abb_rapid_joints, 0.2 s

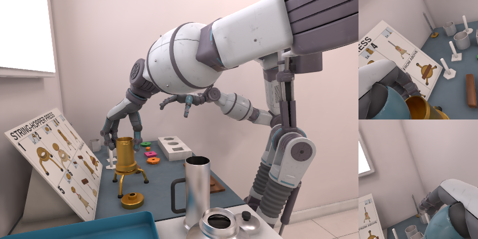R joints -12 18 -6 138 31 -40 42, 473 -79 1030, 38 76 -52, 92 -25 30, 119, tips 21 -14 152, 30 130 154, 6 130 155. L joints 51 77 -63 120 50 -49 40, 559 354 975, -1 -1 -100, -97 23 1, 66, tips 22 -15 153, 30 -101 154, 5 -101 155. Torso joints 569. Base. Camera 261 1010 1192, 16 -97 -19, -99 -17 -1
T_ROB_R: MoveAbsJ [-12.1,17.9,-5.7,137.6,31.0,-40.2,41.6], vmax, fine, tool0;
T_ROB_R: g_MoveTo 119.0;
T_ROB_R: Set_thumb [21.3,-13.6,151.9];
T_ROB_R: Set_index [29.9,129.6,153.6];
T_ROB_R: Set_middle [5.8,130.3,154.5];
T_ROB_L: MoveAbsJ [50.9,76.7,-63.2,120.1,50.2,-48.7,39.6], vmax, fine, tool0;
T_ROB_L: g_MoveTo 65.7;
T_ROB_L: Set_thumb [21.6,-14.8,153.4];
T_ROB_L: Set_index [29.8,-101.0,154.5];
T_ROB_L: Set_middle [5.4,-100.9,154.8];
Set_torso [568.8];
Set_base [0.0,0.0,0.0];

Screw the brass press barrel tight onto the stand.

T_ROB_R: MoveAbsJ [-12.1,17.9,-5.7,137.5,31.0,-40.2,41.6], vmax, fine, tool0;
T_ROB_R: Set_thumb [21.2,-13.5,151.9];
T_ROB_R: Set_index [30.0,129.5,153.6];
T_ROB_R: Set_middle [5.7,130.2,154.5];
T_ROB_L: MoveAbsJ [48.1,73.2,-60.6,123.8,35.6,-64.6,66.7], vmax, fine, tool0;
T_ROB_L: g_MoveTo 62.9;
T_ROB_L: Set_thumb [21.6,-17.3,153.4];
T_ROB_L: Set_index [29.8,-98.5,154.5];
T_ROB_L: Set_middle [5.4,-97.9,154.8];
Set_base [-0.1,0.1,0.0];
